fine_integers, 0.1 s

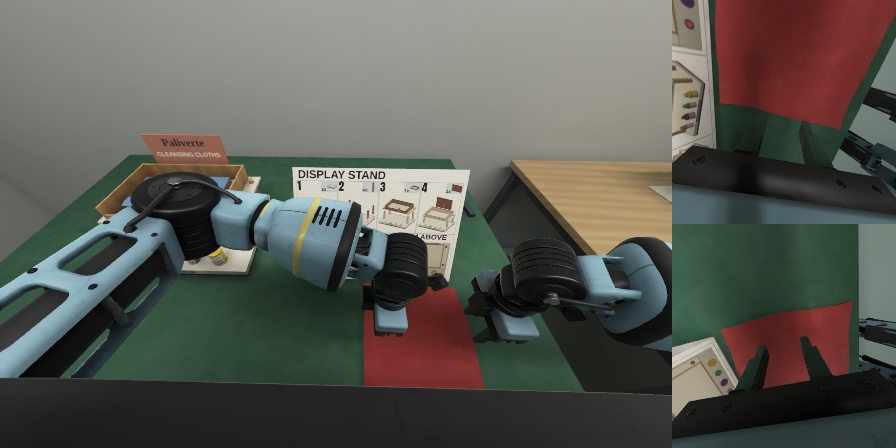R 326 -282 890, 0 0 -100, -100 4 0, 45. L 333 -85 890, 0 1 -100, -100 4 0, 44. Base. Camera 162 2 1370, 67 1 -74, 2 -100 0
32579,-28230,88995,21779,-22582,13,4469,33343,-8493,88972,-21754,22552,45,4418,0,0,0

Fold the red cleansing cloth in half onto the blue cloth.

32468,-28278,87726,21775,-22578,5,4469,33240,-8583,87703,-21756,22552,54,4418,16,-14,0
